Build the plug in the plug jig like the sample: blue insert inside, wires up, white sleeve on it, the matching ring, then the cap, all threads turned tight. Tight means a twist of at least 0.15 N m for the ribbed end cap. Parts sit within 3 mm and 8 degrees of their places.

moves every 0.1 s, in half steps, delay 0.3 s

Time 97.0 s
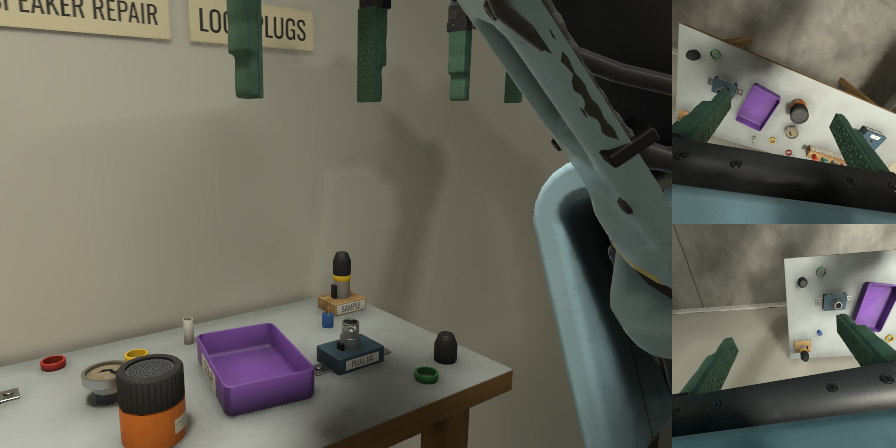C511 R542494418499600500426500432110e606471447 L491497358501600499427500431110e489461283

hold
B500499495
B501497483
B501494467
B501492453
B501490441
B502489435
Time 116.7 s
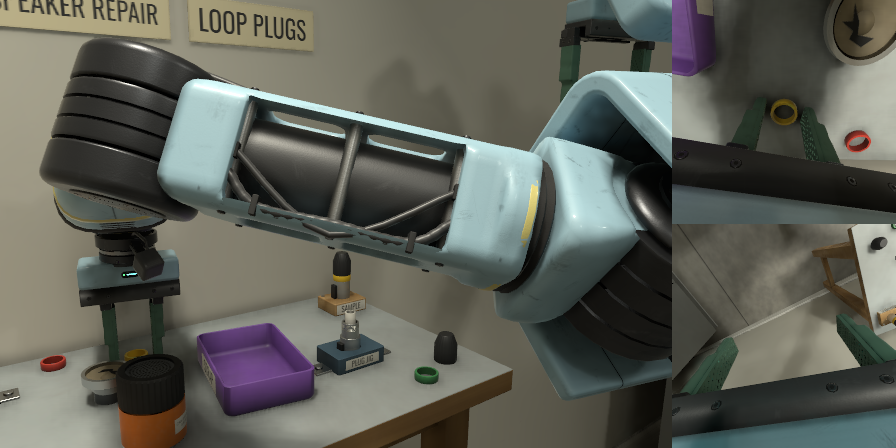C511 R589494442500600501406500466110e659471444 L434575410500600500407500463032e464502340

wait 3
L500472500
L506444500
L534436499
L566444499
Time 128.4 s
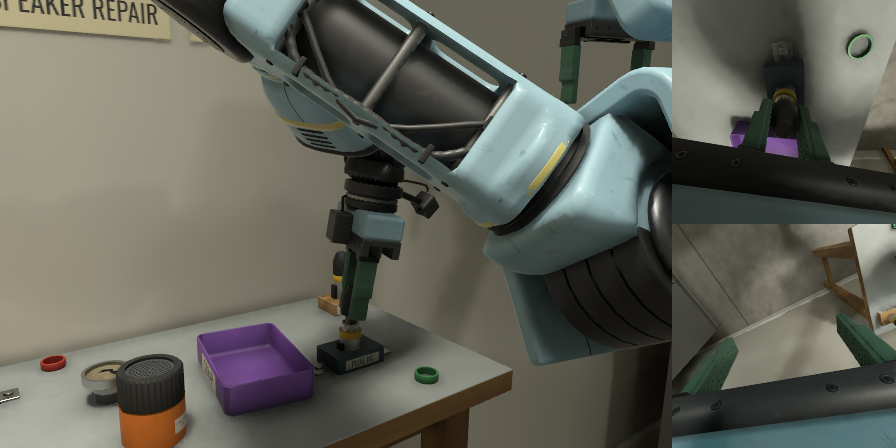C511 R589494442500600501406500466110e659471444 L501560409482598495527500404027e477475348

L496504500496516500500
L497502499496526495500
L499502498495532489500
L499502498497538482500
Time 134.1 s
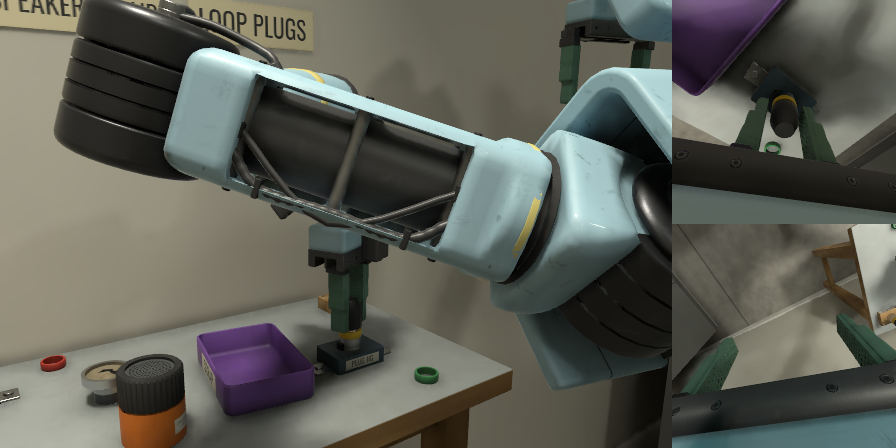C511 R589494442500600501406500466110e659471444 L500563409500600500542500591035e466495341

L502498499499388498500e503494501
L500498500499388498500
L500500500499390498500
L500498500500390500500
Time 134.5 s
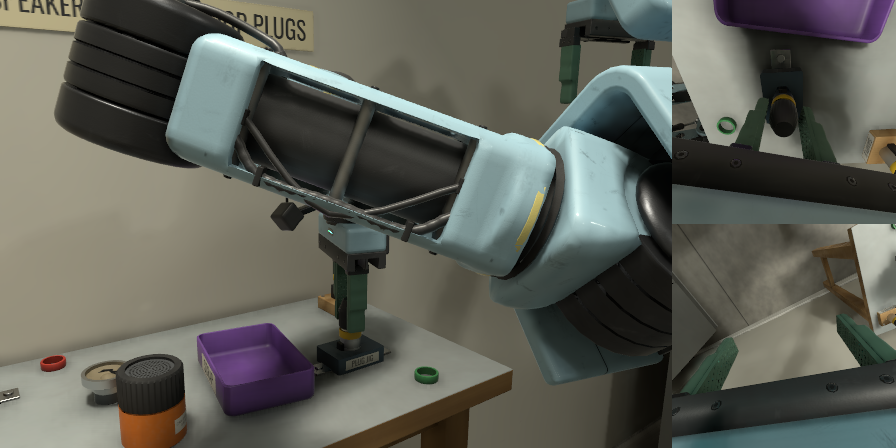C511 R589494442500600501406500466110e659471444 L501563409500600500460500591035e467493341

L500498500500388500500
L502498499500388500500e502492499
L502500499499388498500
L500500500501388497500
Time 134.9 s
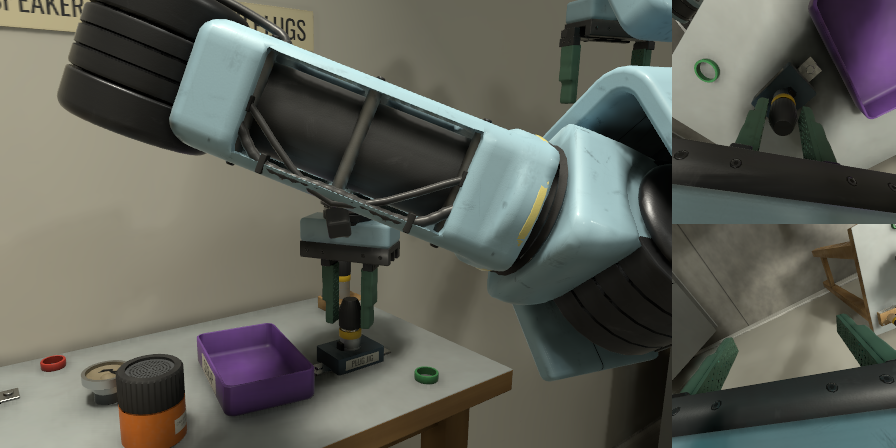C511 R589494442500600501406500466110e659471444 L500562409500600500405500530035e468490341

L500498500502388499500
L502498499500390500500
L501500502499388498500
L499500503499388498500e508486503
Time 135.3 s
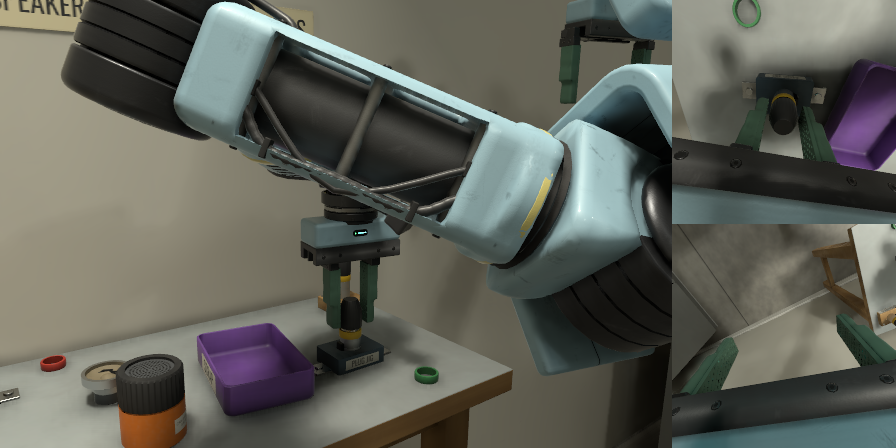C511 R589494442500600501406500466110e659471444 L501562409500600500415500447035e469488341

L500498500500390500500
L500498500500390500500
L500498500502388499500
L500500500501396497500
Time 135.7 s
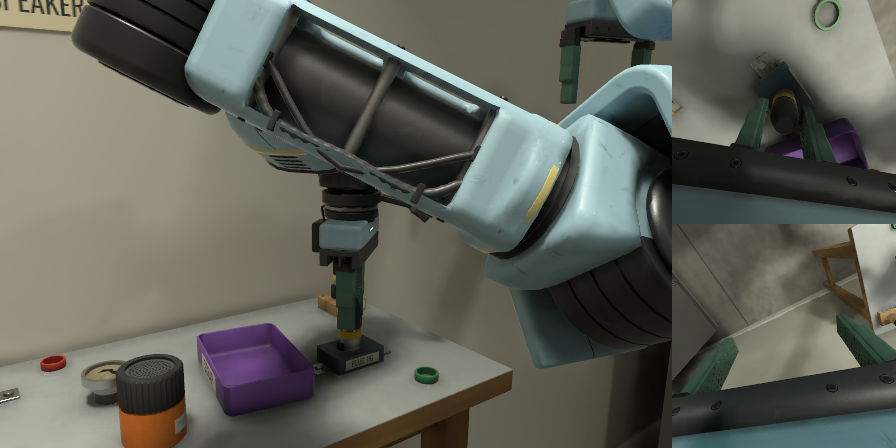C511 R589494442500600501406500466110e659471444 L501562409500600500484500401035e471484341

L500500500499436498500
hold
hold
hold
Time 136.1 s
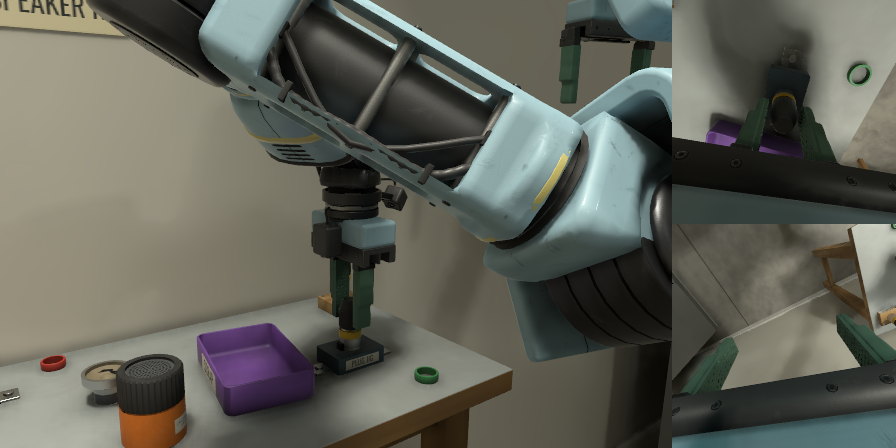C511 R589494442500600501406500466110e659471444 L501561409500600500561500421035e474479342

L500500500501500502465
hold
hold
hold
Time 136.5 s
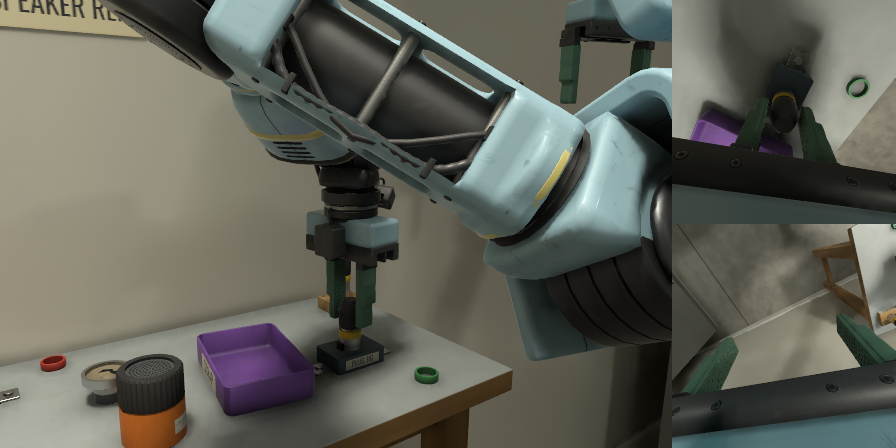C511 R589494442500600501406500466110e659471444 L501561409500600500569500427035e474478342

L500500500500514500500
L500500500500536500500
L500500500500562500500
L500500500500588500500
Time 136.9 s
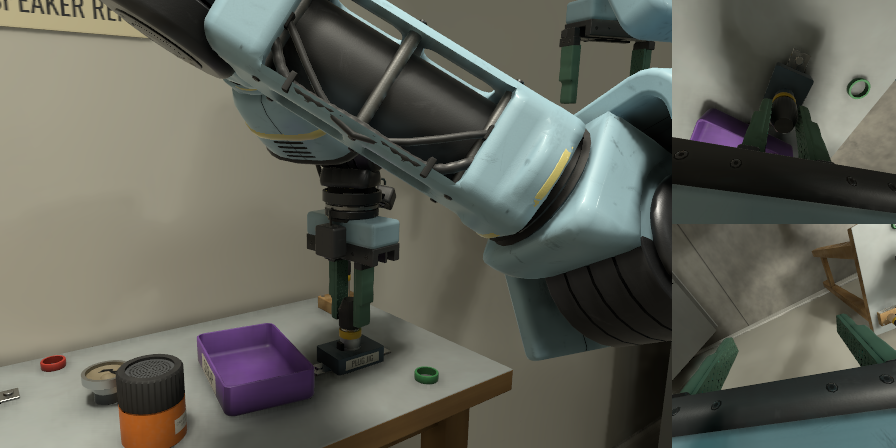C511 R589494442500600501406500466110e659471444 L501562409499600500568500426027e474478342

L500502500500606500500e484528498
L500502500500610500500
L500500500501610502500
L500500500501610502500
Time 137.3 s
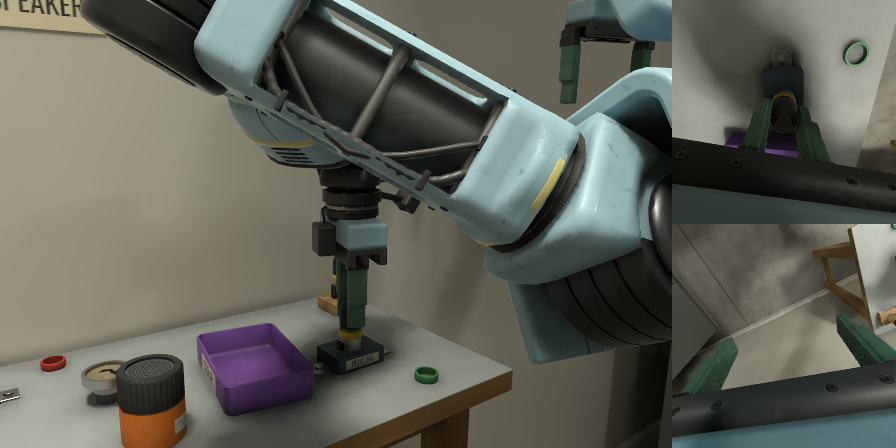C511 R589494442500600501406500466110e659471444 L501562409500600500519500402027e473481341

L498500501501610502500
L498500501501610502500
L498500501499610503500e491520499
L498500501499610503500
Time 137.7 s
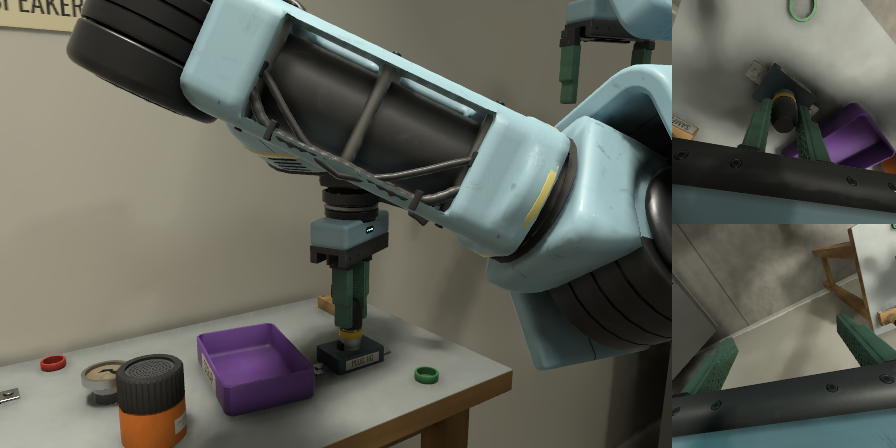C511 R589494442500600501406500466110e659471444 L501562409500600500440500420027e470485341

L498502501501610502500
L498500501501610502500
L498500501501612502500
L498500501501610502500
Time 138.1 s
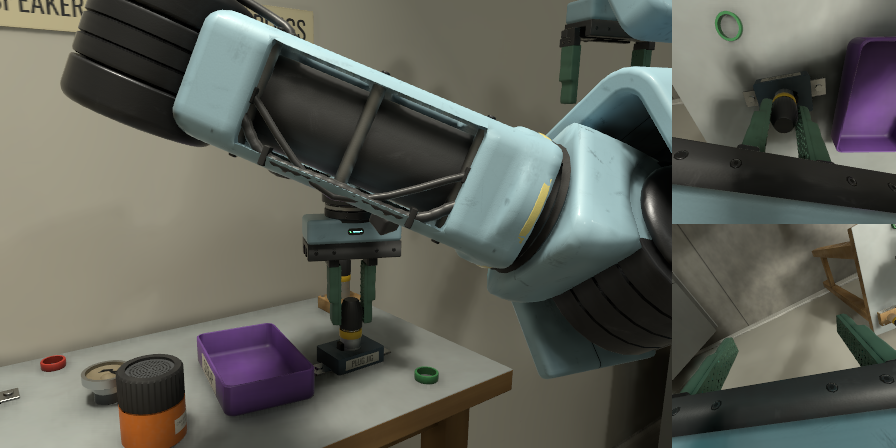C511 R589494442500600501406500466110e659471444 L501562409500600500400500492027e468489341

L498500501501610502500
L498500501501612502500
L498500501501612502500e494516500
L498500501501610502500
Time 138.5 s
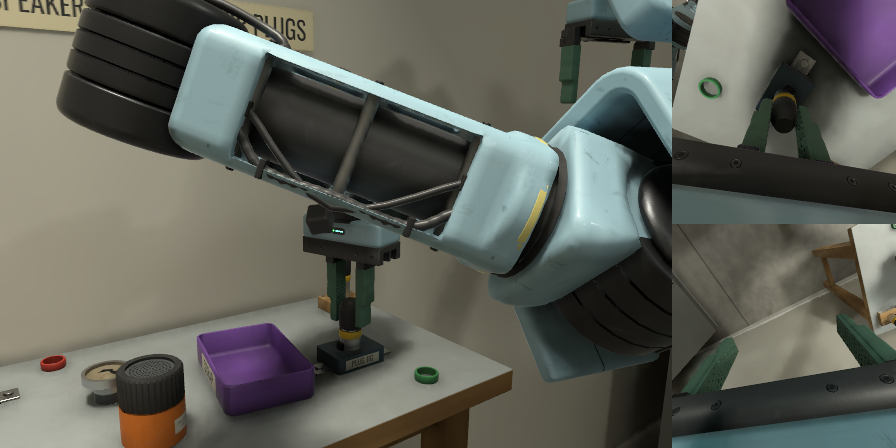C511 R589494442500600501406500466110e659471444 L501562409501600500428501569027e467492340

L498502501501610502500
L499502503501612502500
L499500503501610502500
L499500503501610502500
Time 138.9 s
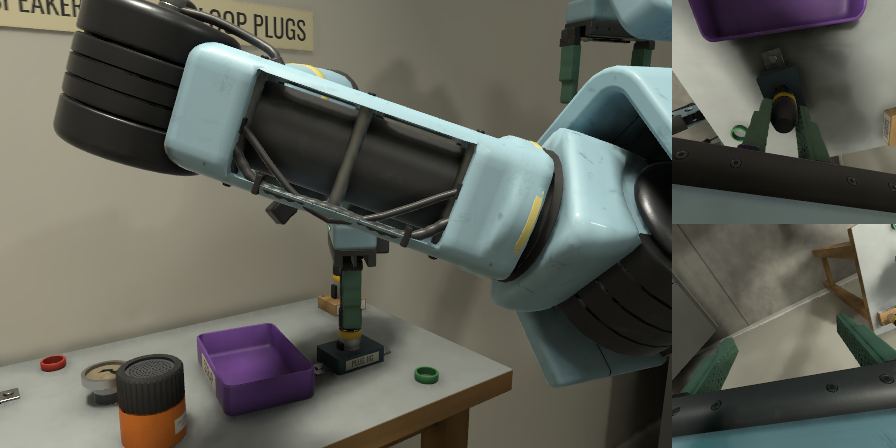C511 R589494442500600501406500466110e659471444 L501562409501600500504500600027e466494340

L498500501501610502500e496514500
L498500501503610501500
L499500503503610501500
L501500502501610502500
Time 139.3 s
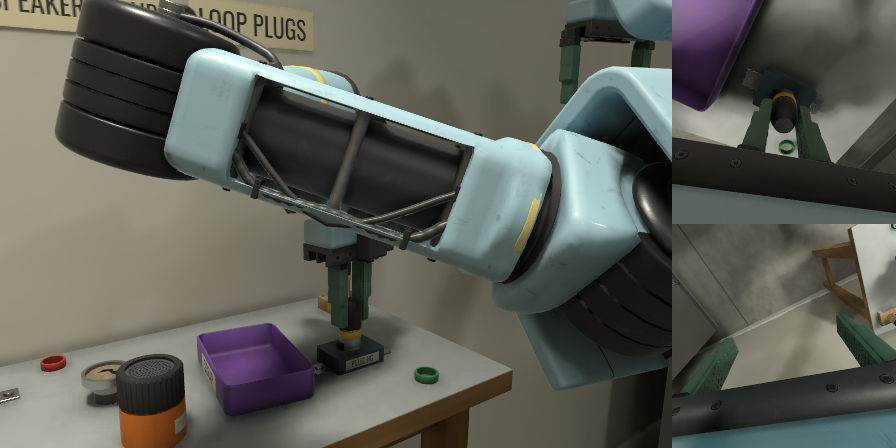C511 R589494442500600501406500466110e659471444 L501562409500600499577500564027e466495341

L501500502501586502500
L500500500501542502500
L498500501
hold
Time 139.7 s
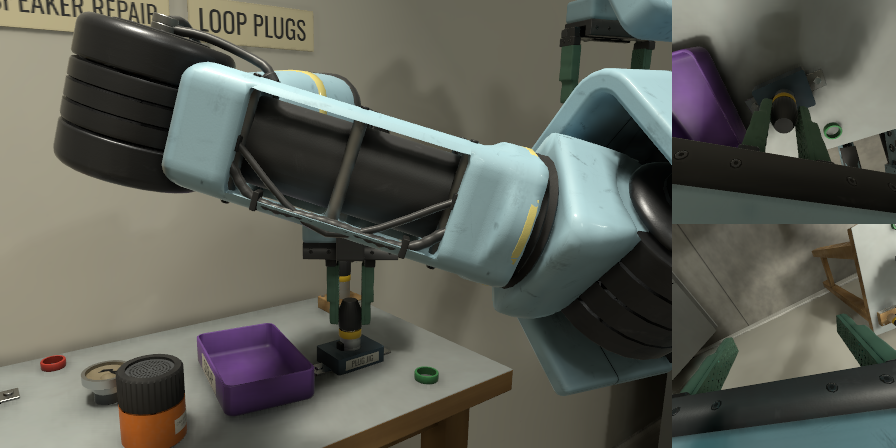C511 R589494442500600501406500466110e659471444 L501562409500600500599500487027e466497341

hold
L498500501500498500510
L498500501500498500508
L500500500
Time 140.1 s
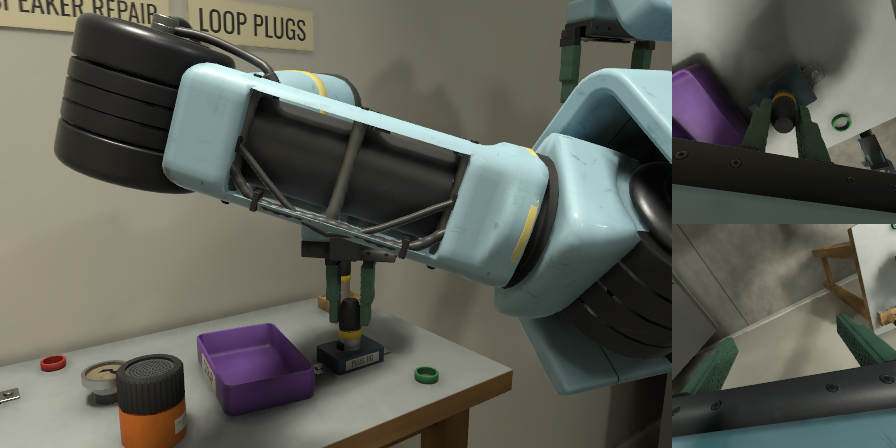C511 R589494442500600501406500466110e659471444 L501562409500600500597500477027e465497341

hold
L502500499500488500500
L500500500500466500500
L500500500502438499500
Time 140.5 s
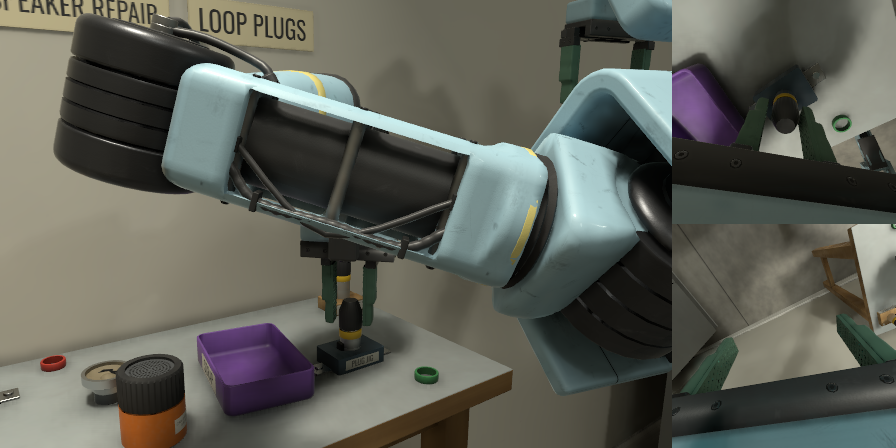C511 R589494442500600501406500466110e659471444 L500562409500600500597500478035e465497341

L500500500502410499500e499502498
L500500500499394498500
L500502500499390498500
L500500500500390500500
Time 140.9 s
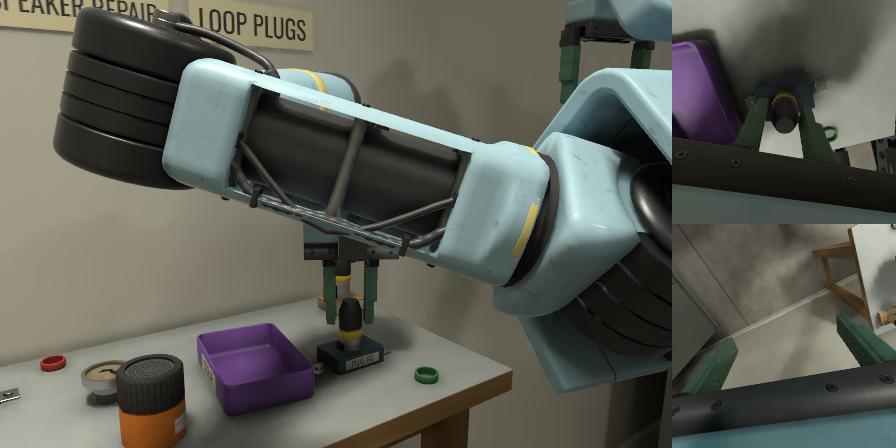C511 R589494442500600501406500466110e659471444 L501562409500600500599500513035e466497341

L500500500500390500500
L499500498499390498500e502496499
L499500498499390498500
L500500500500390500500
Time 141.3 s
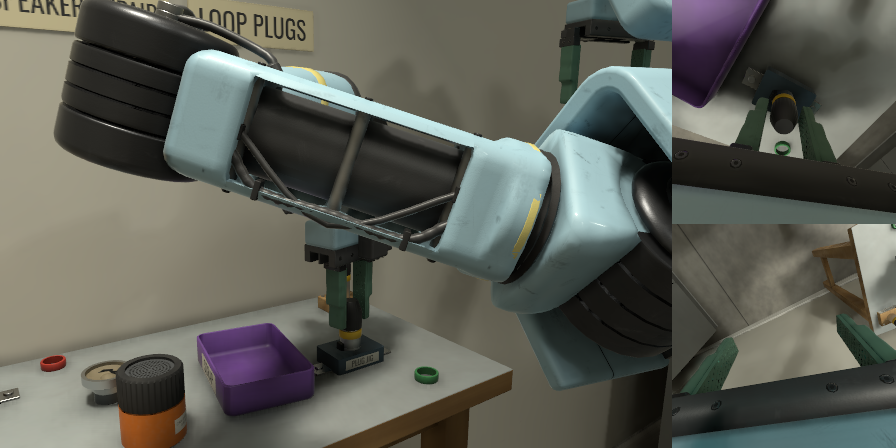C511 R589494442500600501406500466110e659471444 L501562409500600500557500582035e466495341

L500498500500390500500
L502500499500390500500e500498500
L502500499500390500500
L500500500499390498500
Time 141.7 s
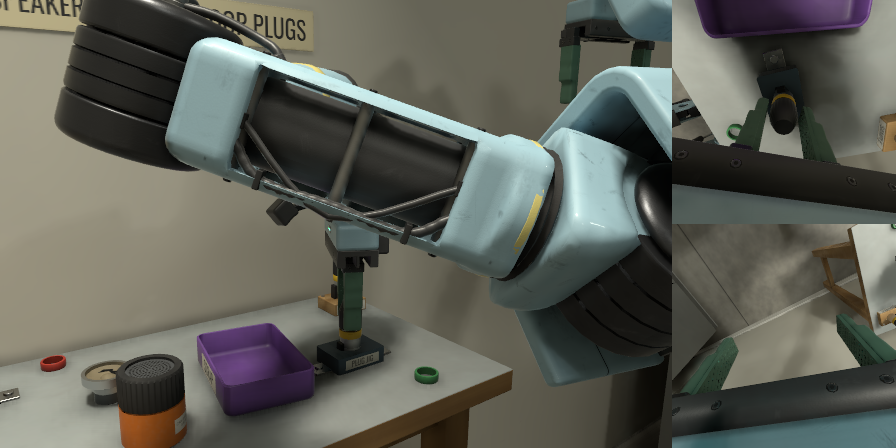C511 R589494442500600501406500466110e659471444 L500562409500600500477500597035e467493341

L500500500501388497500
L500500500502388499500
L500500500500390500500
L500500500499390498500
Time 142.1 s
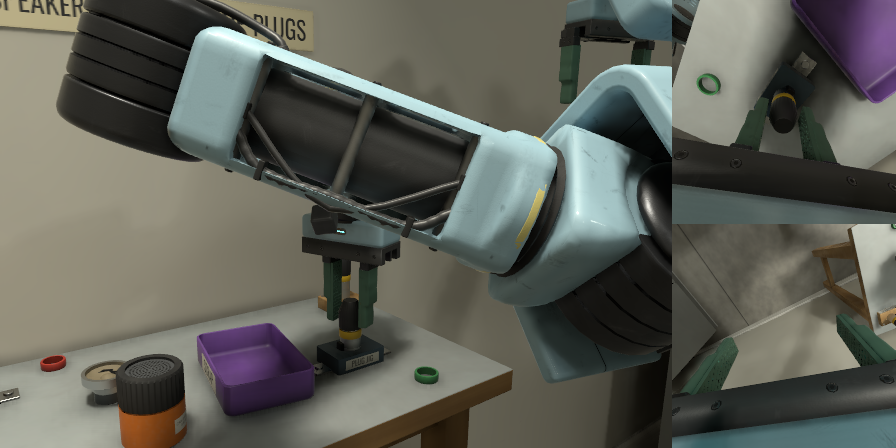C511 R589494442500600501406500466110e659471444 L501562409500600500412500547035e467492341

L500500500499390498500e504490500
L502500499500390500500
L503500501500390500500
L501500502499390498500
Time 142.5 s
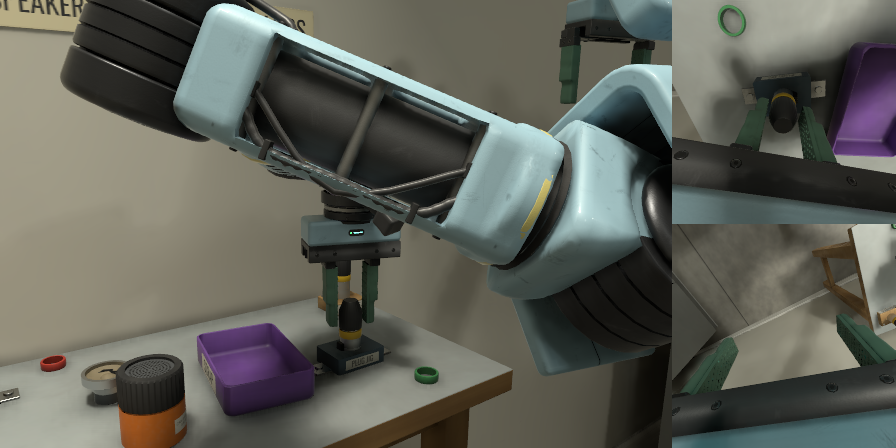C511 R589494442500600501406500466110e659471444 L501562409500600500406500465035e469489341

L498498501502390499500e506488500
L500500500502390499500
L500500500499388498500
L500500500499390498500
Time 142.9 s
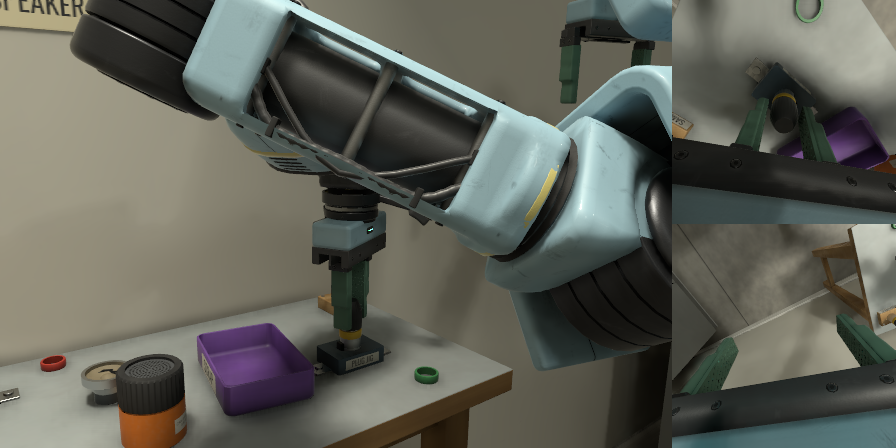C511 R589494442500600501406500466110e659471444 L501562409500600500463500407035e470485341

L501500502500390500500
L500500500500414500500
L500498500500460500500e502496499
L500500500500490500500
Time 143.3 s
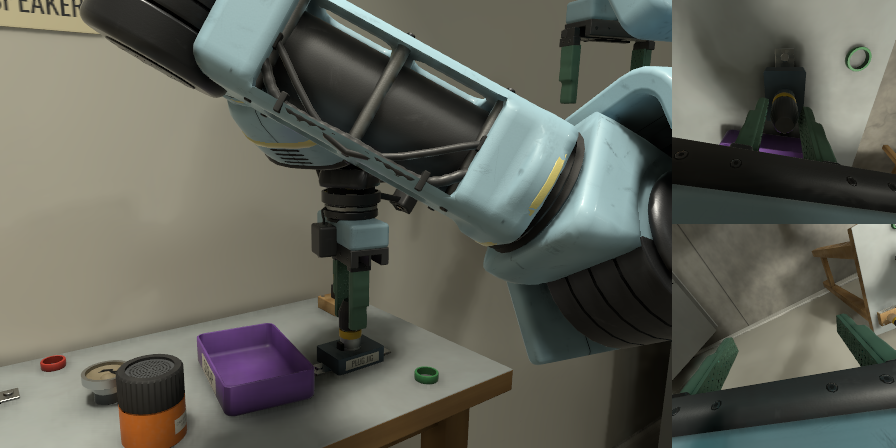C511 R589494442500600501406500466110e659471444 L501562409500600500545500411035e472481342

hold
hold
L500500500500502500465
hold
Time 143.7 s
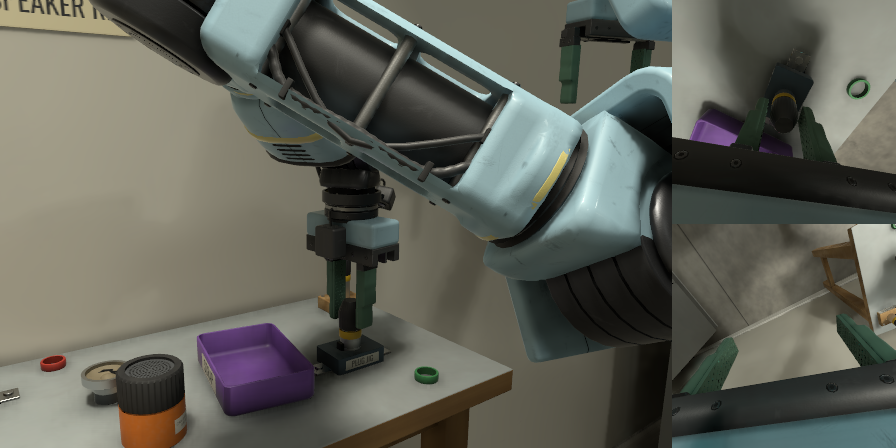C511 R589494442500600501406500466110e659471444 L501562409500600500569500428035e474479342

L500500500
hold
L500500500500512500500
L500500500500534500500
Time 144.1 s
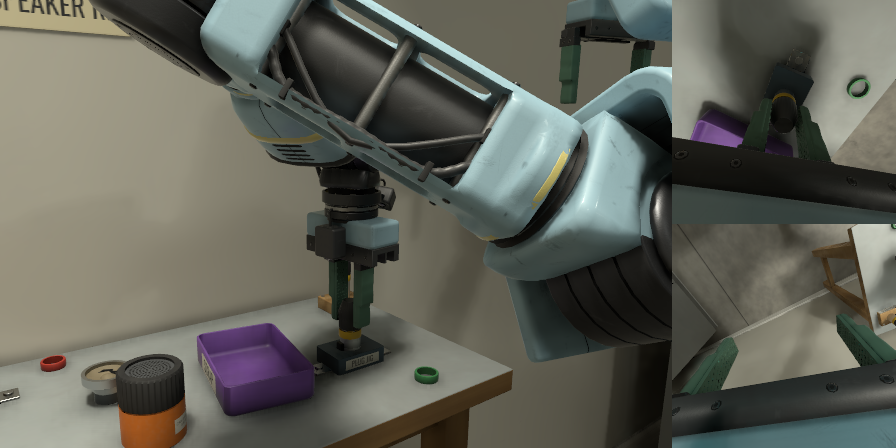C511 R589494442500600501406500466110e659471444 L501562409500600500568500427027e474479342

L500500500500562500500
L500502500500590500500
L500502500501606502500
L500502500501610502500
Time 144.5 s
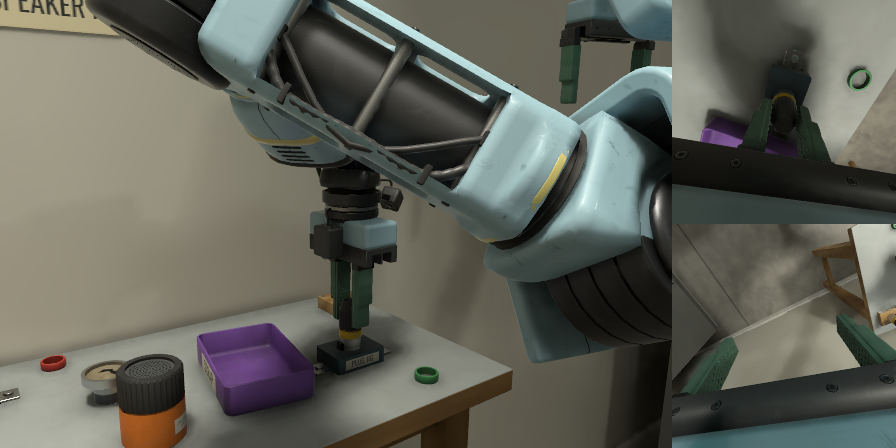C511 R589494442500600501406500466110e659471444 L501562409500600500554500416027e473480342

L500502500500610500500
L498502501500610500500
L497502499501612502500
L497502499501612502500e490522498
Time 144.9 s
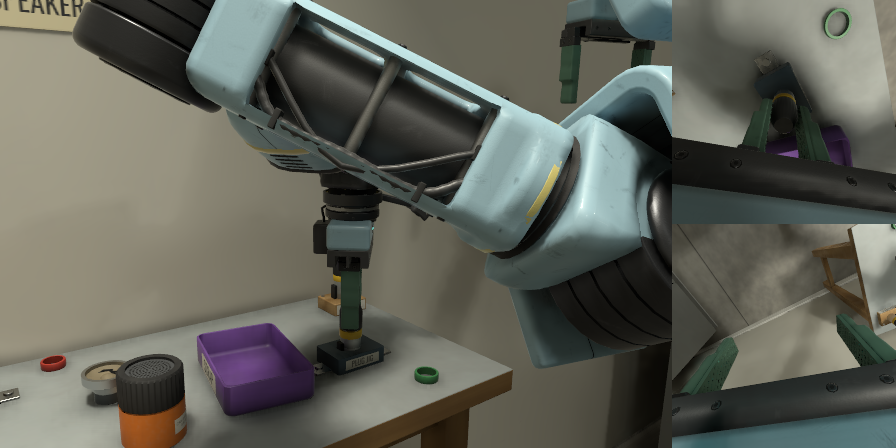C511 R589494442500600501406500466110e659471444 L501562409500600500478500403027e471484341

L498502501501610502500
L498502501499610503500
L498502501501610502500
L498502501501612502500
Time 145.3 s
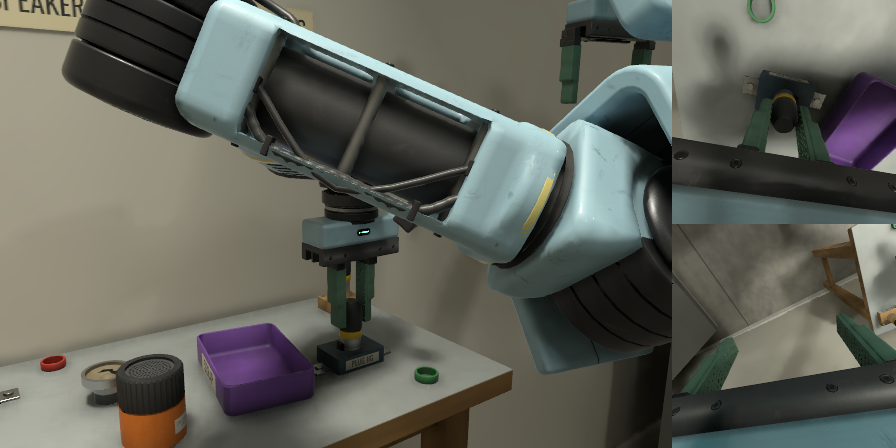C511 R589494442500600501406500466110e659471444 L501562409501600500412501453027e469488340

L498500501501612502500e494516500
L498500501501610502500
L498502501501610502500
L498502501501610502500
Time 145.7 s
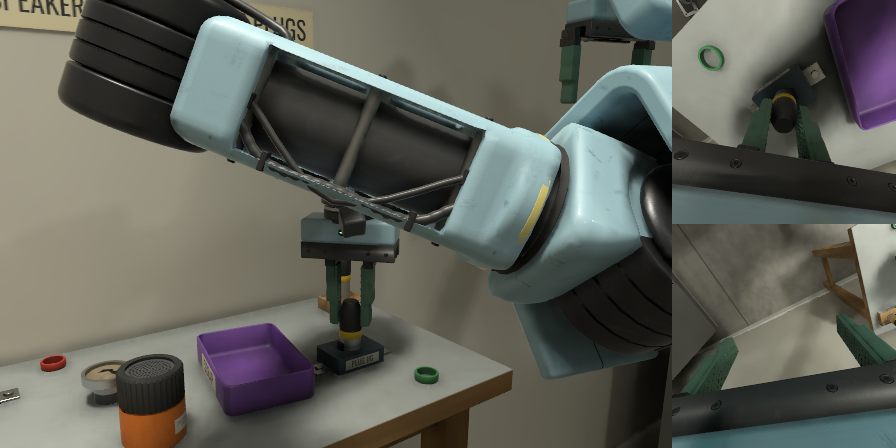C511 R589494442500600501406500466110e659471444 L501562409501600500406501535027e468490340

L498500501501610502500
L498500501501610502500
L499502503501610502500e494516500
L499502503501612502500
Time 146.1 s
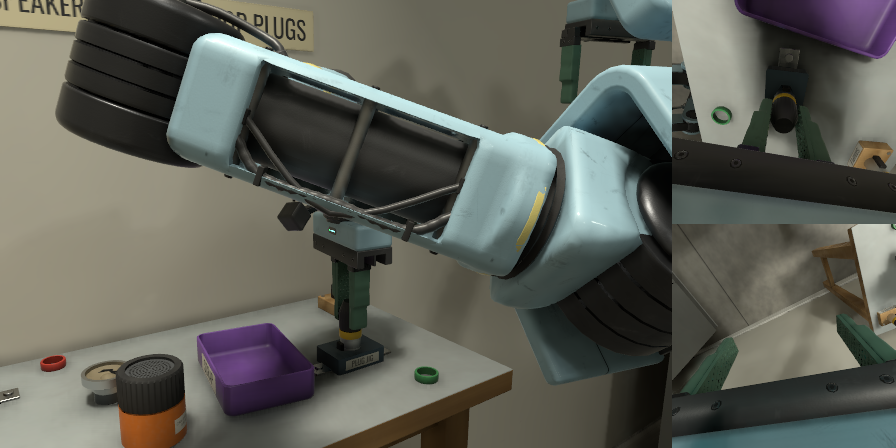C511 R589494442500600501406500466110e659471444 L501562409501600499463501593027e467493341

L498500501501612502500
L498500501503610501500
L499500503503610501500
L499502503501610502500
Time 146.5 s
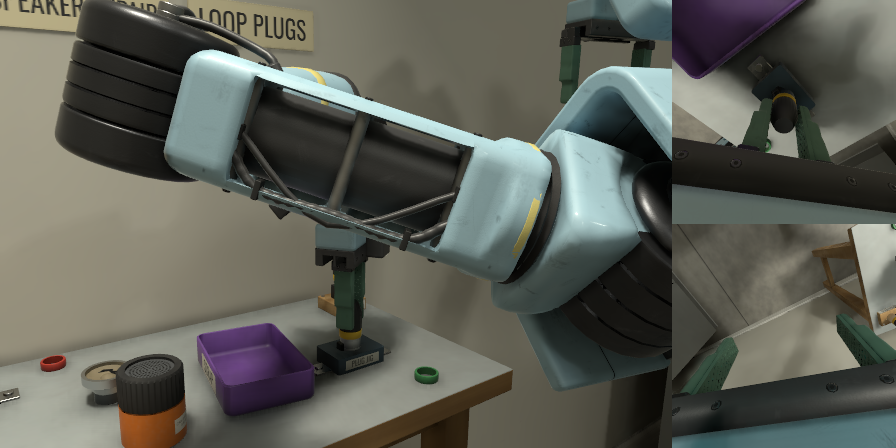C511 R589494442500600501406500466110e659471444 L501562409500600499545501589027e466495341

L499502503501612502500
L499500503501612502500e496512500
L498500501501586502500
L498500501501540502500
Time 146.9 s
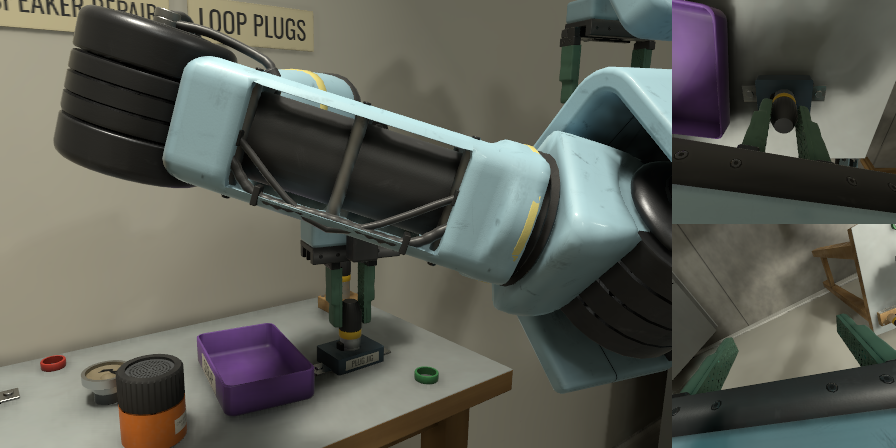C511 R589494442500600501406500466110e659471444 L501562409500600499597500525027e466496341

L500500500500510500500
hold
hold
L498500501503500501510
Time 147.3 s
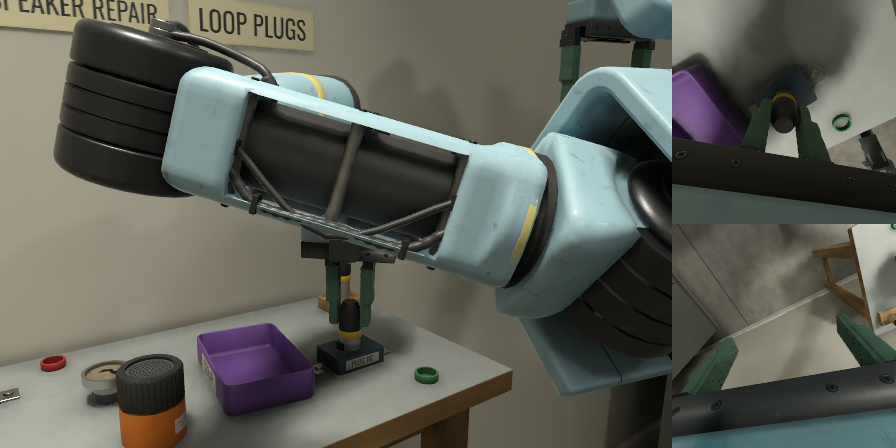C511 R589494442500600501406500466110e659471444 L501562409500600500597500476027e465498341

L498500501503500501508
hold
hold
hold
hold
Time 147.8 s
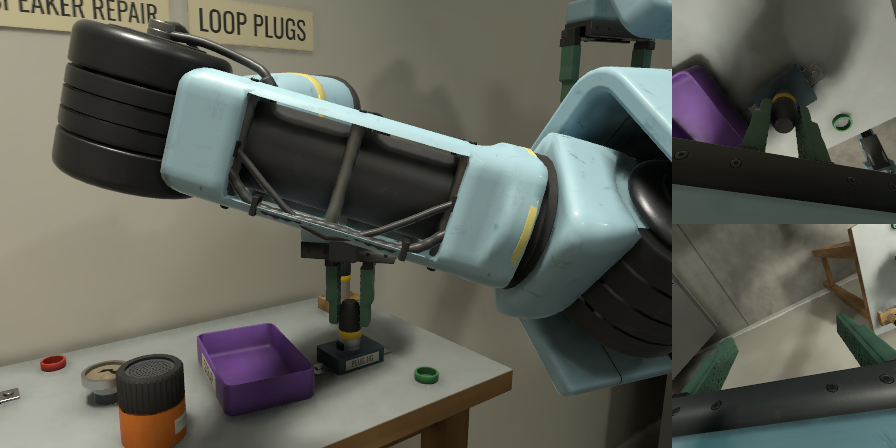C511 R589494442500600501406500466110e659471444 L501562409500600500597500475027e465498341

hold
hold
L502500499500486500500
L500500500499464498500
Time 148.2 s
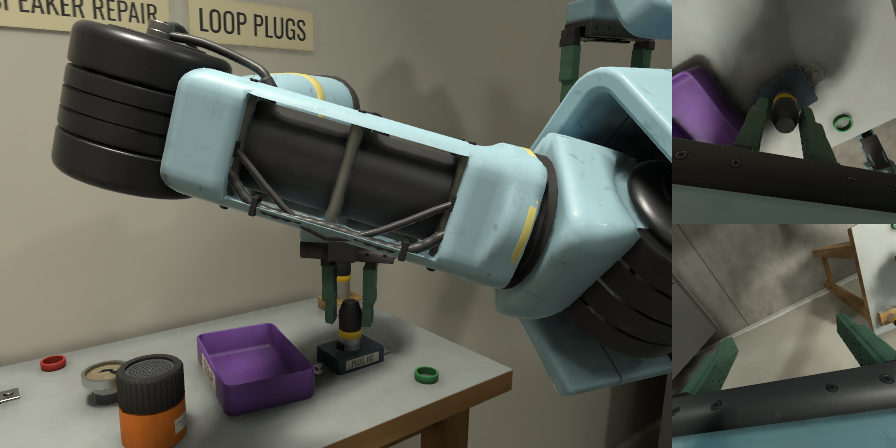C511 R589494442500600501406500466110e659471444 L500562409500600500597500476035e465498341

L500500500499436498500
L500500500500406500500
L500500500500390500500
L500500500499386498500e500500500
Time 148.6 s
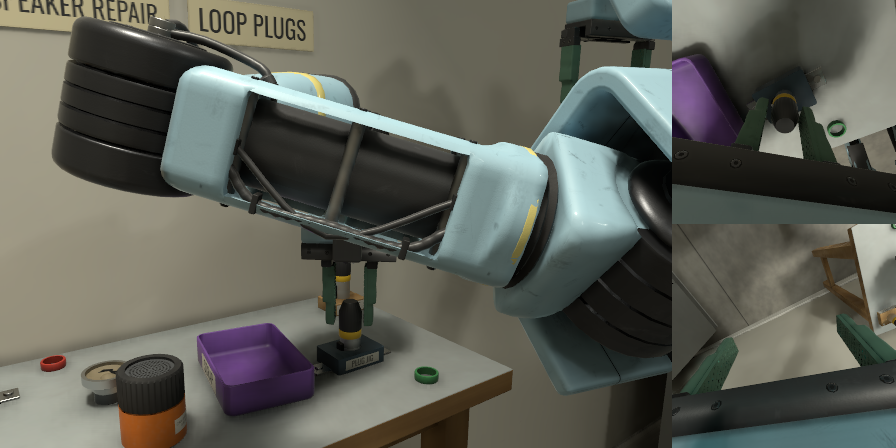C511 R589494442500600501406500466110e659471444 L500562409500600500600500495035e465498341

L500500500499386498500
L500500500500386500500
L500500500500386500500
L501500497499386498500
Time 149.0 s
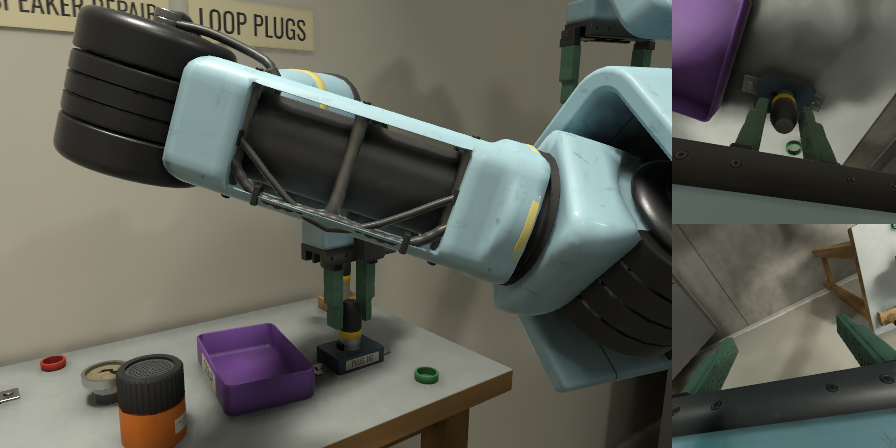C511 R589494442500600501406500466110e659471444 L500562409500600500571500570035e466496341

L499500498502386499500
L500500500502386499500e504492498
L500500500499384498500
L500500500499386498500e503494501
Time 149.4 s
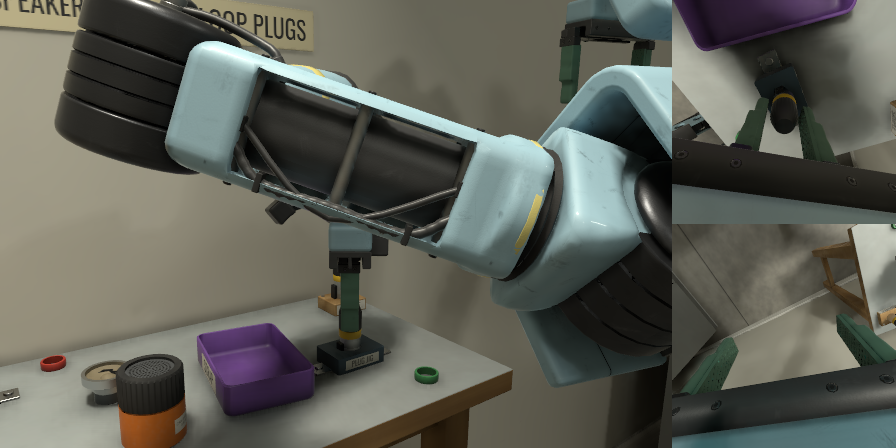C511 R589494442500600501406500466110e659471444 L500562409500600500492500600035e466494341

L502500499500386500500
L502500499500386500500
L500500500499384498500
L500500500501384497500e504492498
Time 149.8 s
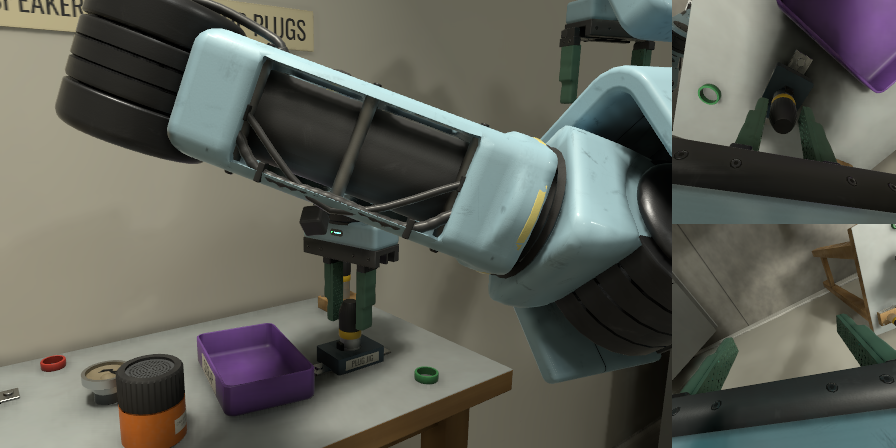C511 R589494442500600501406500466110e659471444 L500562409500600500419500558035e467492340

L501500502502386499500
L500500500499386498500
L500498500499412498500
L500500500500458500500
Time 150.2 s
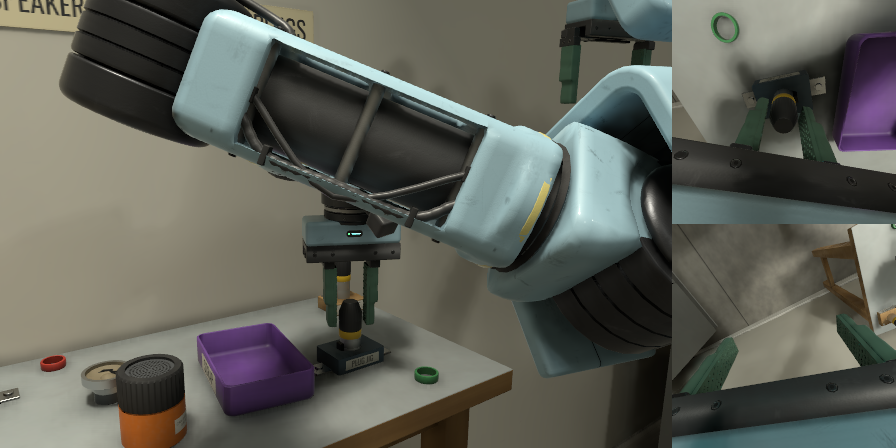C511 R589494442500600501406500466110e659471444 L501562409500600500403500474035e468489340

L500500500
hold
L500500500500500500500
hold
